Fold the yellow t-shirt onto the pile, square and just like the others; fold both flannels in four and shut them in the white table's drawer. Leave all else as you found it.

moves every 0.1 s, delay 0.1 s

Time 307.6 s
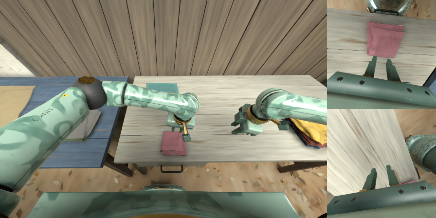C552 R582610309499599514474513404029e634535256 L512618314497600509401495515028e441550306 E500552

L460492519506511499503
L457494521506511501500
L458496521506511502500
L472498513504507502500
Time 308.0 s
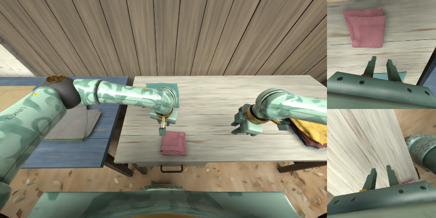C552 R582610309500599514474513404029e634535256 L495615322500598518405494530031e422549304 E500552

L490499504502502501500
L500500500
hold
hold
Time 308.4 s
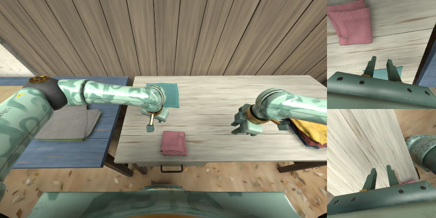C552 R582610309500599514474513404029e634535256 L490615325500598521406493534031e419549304 E500552

hold
R493499502501499500500 L497499500500508501497
R487500505502497499497 L494499501500515503496
R483500508502496499500 L492500501501518504500
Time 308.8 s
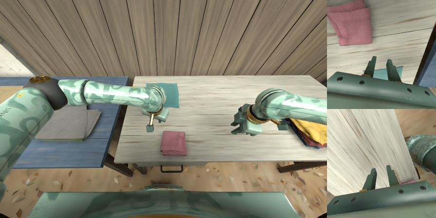C552 R581610310499599514474514404029e634535257 L489615325500598521408492538028e419549303 E500552

R483500508501496499500e492498519 L493501502501518504500
R484501509501496500500e491498519 L494501503501517504500
R484501509502497500500e491498518 L494500504501517504497
R484501509502497500500 L493500505501516504500
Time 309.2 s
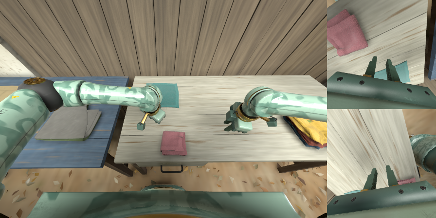C552 R574611314500599516481516403026e629534267 L486615326500598522424486563024e415549302 E500552

R484501510502496499497 L493500506501516504500
R484502512502496499500 L494501506501515504500
R484502512502497500500 L494501506501515504497
R484502512502497500500 L494501507501514504500
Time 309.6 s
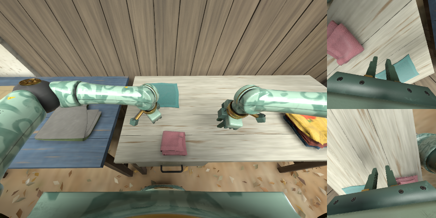C552 R567611319500598519486519403023e625535274 L484616328500597523441482579021e413550301 E500552

R484503512502497499496 L494502508502513504500
R484503513502497499500 L494502509502513504500e498505498
R484503514502497500500 L495502509501513503497
R484503514502498500500 L495502509501512503500
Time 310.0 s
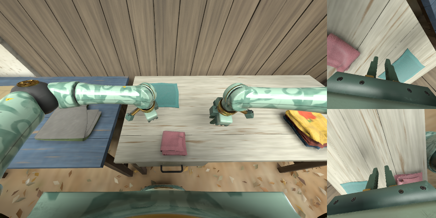C552 R560613324500598522491522403019e619536281 L481617332500597525460477589018e412551301 E500552

R484503514502498500500 L495501510502511503500
R484503515502498499500 L496502511502510503500
R484504516503498499496 L496502512502510503497
R484504516503498500500 L496502512502509503500
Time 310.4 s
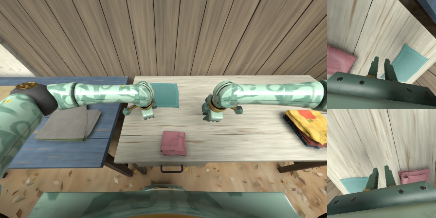C552 R553615331501597524494524403019e612537288 L479618337500596527476474594015e411552300 E500552

R484504516502498500500 L496502512502508503500
R485504516502498500500 L496503512502508502500
R484504517503498500497 L496503512502507502497
R484505517 L496503513502506502500
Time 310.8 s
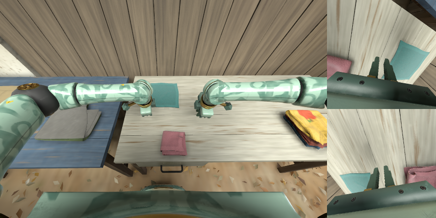C552 R547616337500596527496527404015e607539292 L478619341500596529487471595015e411552300 E500552

R484505517502499499500 L498503513502506502500
R485505518503499499500 L498503513502505501500
R485505518503499500500 L497503514502504501500
R484505518503499500500 L498503514502503501500
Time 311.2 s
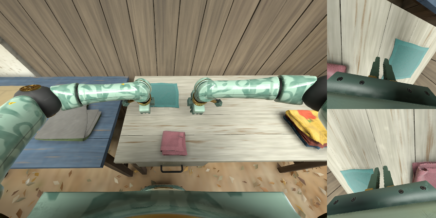C552 R540619346501595531499531405012e598542298 L476621348500595532497468595012e412554300 E500552

R484505518503499500497 L499503514502502501497
R484505519 L498504514502501501500
R484505519503500500500 L498505515502501500500
R483507522503500500500 L499506519502500500500
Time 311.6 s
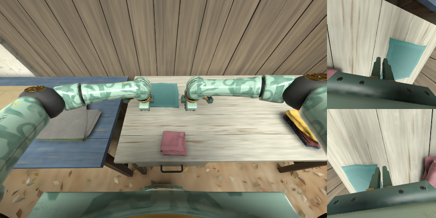C552 R533622354500594533499533406008e589545302 L475623354500594534500466594008e414555300 E500552

R482509526504500500500 L499507524503500500500
R481510530504500500500 L499509529504500500500
R480512532504500501492e465511507 L499512532504500500493
R480513533504500501500 L499513533504500500500
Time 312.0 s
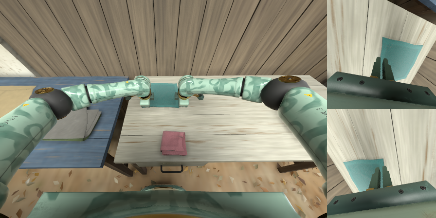C552 R525626366501593538499538407008e576550305 L474626366500593538500462593005e421558301 E500552

R482513531504500500500 L499513532504500500500
R484513528504500500500 L499513530504500500500
R486513525504500500500 L500513525503500500500
R490512518 L500512518
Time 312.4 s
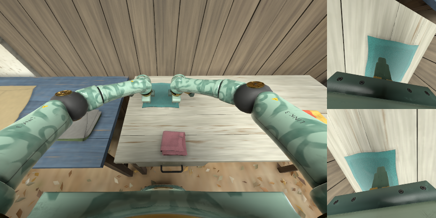C552 R518632379500591542499542409000e559557304 L474633379500591542500458591000e432561302 E500552

R494511512502500500500 L500511512502500500500
R497510506 L500510506
R499509502 L500509501
R500508500 L500508500
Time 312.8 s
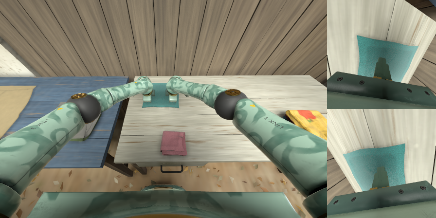C552 R515637383500590543499543410000e551560303 L474637383500590543500457590000e438563302 E500552

R500508499 L500508500
R500508500 L501508499
R500508500 L500508499
R500507499 L500507500
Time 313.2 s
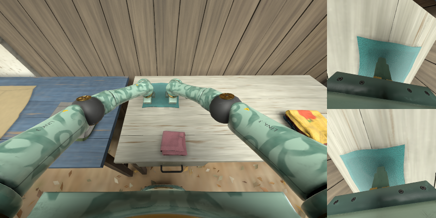C552 R515641383500590543499543410000e547562301 L474641383500590544500456590000e440565301 E500552

R500506499 L500505500
L501503499
hold
R500500500
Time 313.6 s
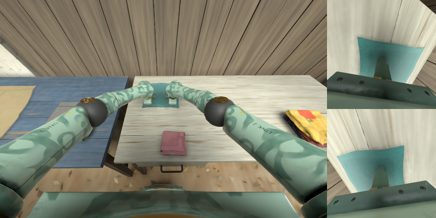C552 R515643383500590543499543410000e544564300 L474643383500590544500456590000e442566300 E500552

hold
hold
R500501499 L500501499
R500503498 L500502498
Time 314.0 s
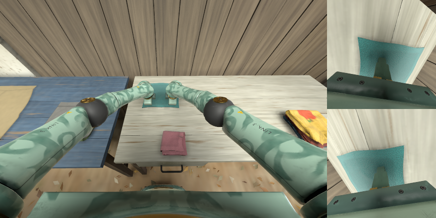C552 R515643383500590543499543410000e543564300 L474643383500590544500456590000e442566300 E500552

R500502495 L500502495
R500502492 L500502492
R501502489 L500502489
R502502486 L501502486
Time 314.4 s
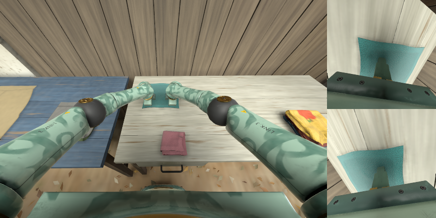C552 R515643382500590544499544410000e550564301 L474644381500590544500456590000e438567300 E500552

R502503482 L501502482
R502503478e526493504 L502502479
R502502475 L502501476500500499500e478499498
R503503472 L502501473e478498497
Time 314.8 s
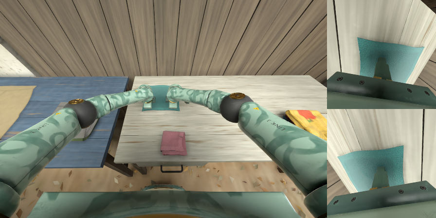C552 R516643376500589545499545411000e558562303 L474644375500590544500456590000e432567300 E500552

R504503469 L502502470e479500496
R504502465 L502502467
R504502463 L503501464
R503502464 L503501464
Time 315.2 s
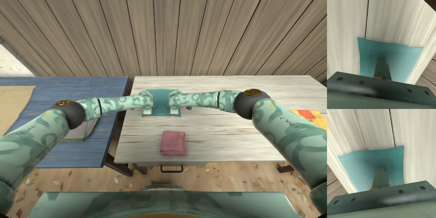C552 R517643361500589545499545411000e571559303 L475644361500589545500455589000e420567297 E500552

R502502476 L502501476
R501502490
hold
hold
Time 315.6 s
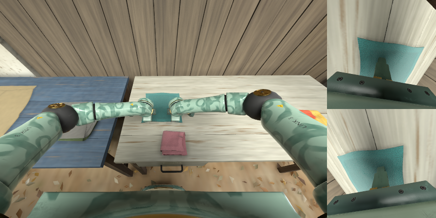C552 R517643354500589545499545411000e574559303 L476644354500589545500455589000e418568296 E500552

hold
B500495500
B500486500
B500476500
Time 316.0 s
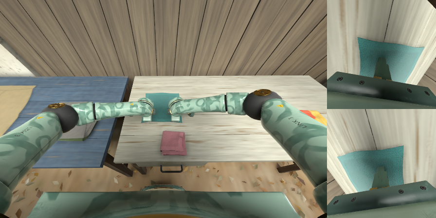C552 R518643354501590544499544410000e574559303 L477644354500590544500456590000e418568296 E500552

B500467499
B499459499
B499452500
B500446500
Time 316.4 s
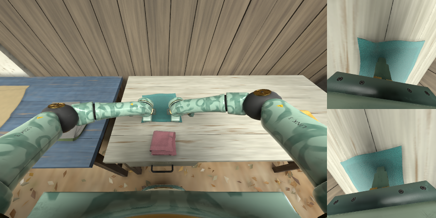C552 R517643354500590544499544410000e575559303 L476644354500590544500456590000e418568296 E500552

B500443499
B499441499
B499439499
B500440500
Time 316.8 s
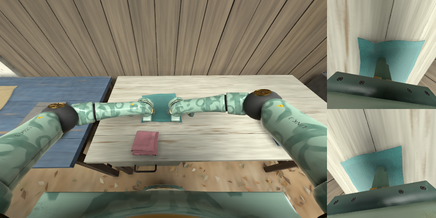C552 R517643354500590544499544410000e574559303 L476644354500590544500456590000e418568296 E500552

B500443500
B499448500
B499455499
R501502499 B500462499
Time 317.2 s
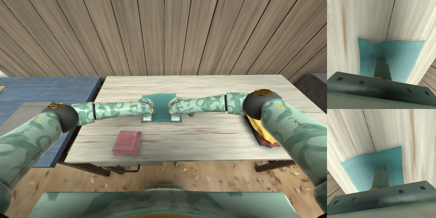C552 R517643354500590544499544410000e574559303 L476644353499590544500456590000e417568296 E500552

B500470500
B500480500
B500490500
hold
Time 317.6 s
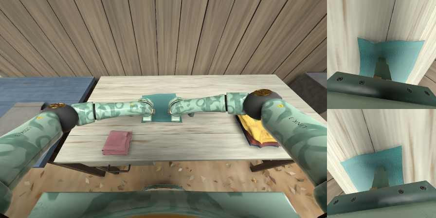C552 R517643354500590544499544410000e574559303 L476644353499590544501456590000e417568296 E500552

hold
hold
hold
R501500490 L501500490
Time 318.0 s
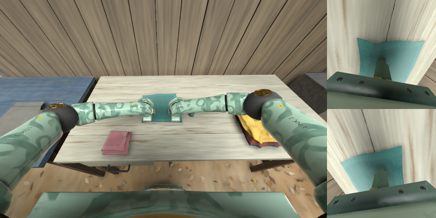C552 R518643353500590544499544410000e574559303 L476644353500590544500456590000e418568296 E500552

R501500480 L501500480
R502500474 L501500474
R502500474 L501500474
R502501474 L501500475
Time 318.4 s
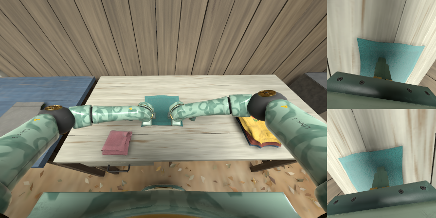C552 R518643344500590545499545410000e578559301 L477644344500590544501456590000e414569294 E500552

R501501474 L501500475
R502500475 L501500475
R502500475 L501500475
R502501475e504501498 L501500475500500499500e495502496
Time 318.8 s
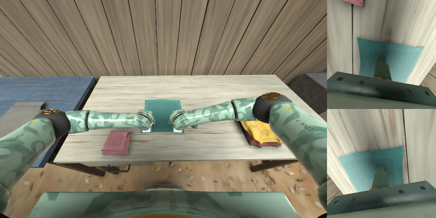C552 R519643334500590544499544410000e582561300 L477644333500590544501456590000e411571292 E500552

R501501475 L501500476
R501500475 L501500476
R501500475 L501500475
R502500475 L501500475
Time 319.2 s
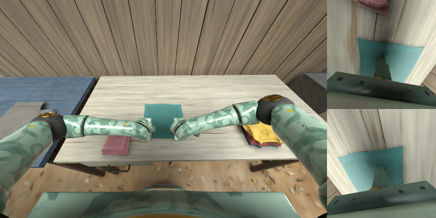C552 R519643325500590545499545410000e583561299 L478644324500590544501456590000e410572290 E500552

R502500475 L501500475
R502500475 L501500476
R501501476 L501500476
R501501476 L501500476500499500500
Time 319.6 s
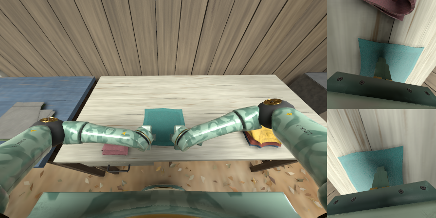C552 R520643313500590545499545410000e585565297 L478644313500590544501456590000e408576287 E500552

R501500477e499504499 L501500477e501505497
R501500485e498502500 L501500485e501502499
hold
hold
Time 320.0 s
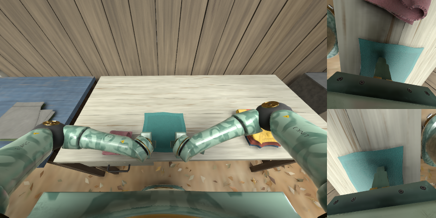C552 R520643306500589545499545411000e584566297 L479644306500590544500456590000e409578286 E500552

hold
L500499500
hold
R500494500 L500493500
R500482499 L499482500
R501475501 L498475501
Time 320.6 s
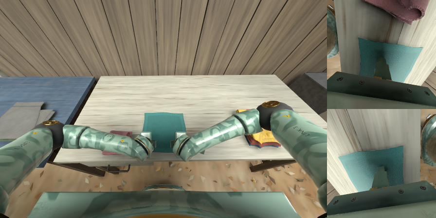C552 R520640306500590544499544410000e585564297 L479640306500590544500456590000e408577286 E500552

R503475503499500500500 L497476502499500500500
R506477507497500500510 L495478506497500500510
R509479511496500500508 L492479511496500500508
R512480515495500500514 L488480516495500501504
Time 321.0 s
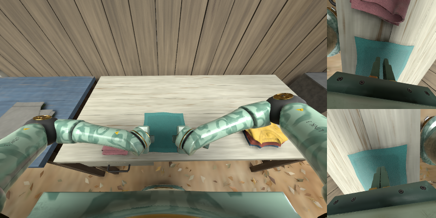C552 R522631309500591542499542409010e588559298 L477631308500591542500458591010e406573288 E500552

R516481519493500500500 L484482520493500501500
R520483524492500500510 L480485524492500501516
R523485528491500500500 L477487527491500501500
R526487532489500500512 L474488531489500500512
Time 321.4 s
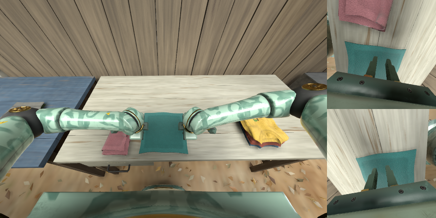C552 R531622319500595530499530405024e599547297 L468624319499595530500470595024e398562289 E500552

R529489535488500500500 L472489535488500500500
R524492528491500500500 L477492529490500500500
R512496514496500500500 L489496514
hold
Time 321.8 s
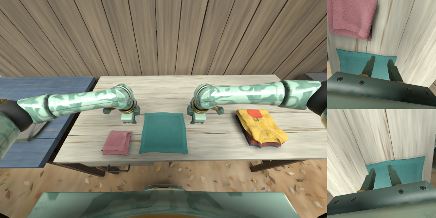C552 R540619330499599517499517401036e603543294 L460620330501599517500483599036e395556289 E500552

hold
L500500499
R495505508497499499500 L505505508498501501500
R485512522493499499500 L515512523493500501500
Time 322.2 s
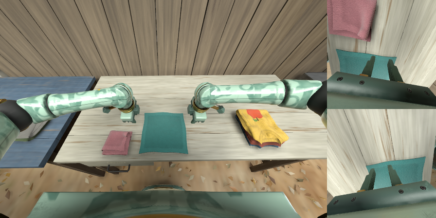C552 R540619330500599517499517401036e603543295 L460620330500599517500483599036e395556290 E500552

R478518533490500500500 L521517534490500501500
R478519535490500500500 L522518535490500501500
R480517532491500500500 L521517532491500500500
R482516527492500500500 L519516528492500500500
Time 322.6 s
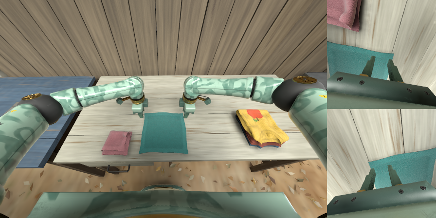C552 R530628345500600501500501400036e584549303 L470628345500600501501499600036e415560299 E500552

R484516524493500500500 L516515524493500500500
R486516521495500500500 L513515521494500501500
R490515514496500500500 L510515515496500501500
R494514509497500500500 L507514509497500500500
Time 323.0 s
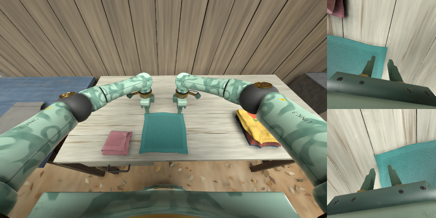C552 R524634353500600491500491400036e566556304 L475635354499600491501509600036e435562302 E500552

R497513505 L504513505
R498513502 L501512502500500500500
R500512501500500500500 L500512500
R500512500 L500512500
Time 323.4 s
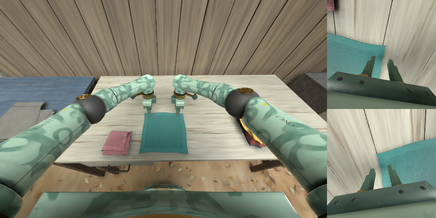C552 R523640355500599489500489401036e558560303 L476640355500599489501511599036e442564301 E500552

R500511500 L500511500500500500500
R500510499 L500510500
R500508499 L500508500
hold
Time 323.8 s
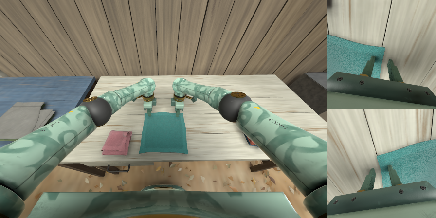C552 R524644355500599489500489401035e555562303 L476645356500599489501511599036e446565301 E500552

hold
hold
R500502499499500500496 L500502498499500500496
R500502498499500500491 L500502497499500500491
